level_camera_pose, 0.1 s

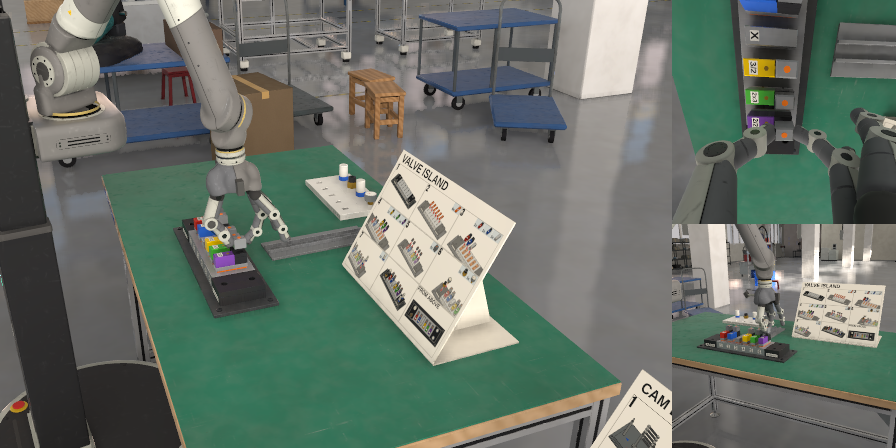R -209 694 1418, 3 100 1, 93 -3 37, 19, tips 0 -22 175, 30 95 176, 0 20 177, -30 95 176. Base. Camera 809, 0 42 91, 100 0 0
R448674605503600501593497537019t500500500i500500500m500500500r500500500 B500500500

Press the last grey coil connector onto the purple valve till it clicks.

R448674605504600502593495537004t500528486m500458476
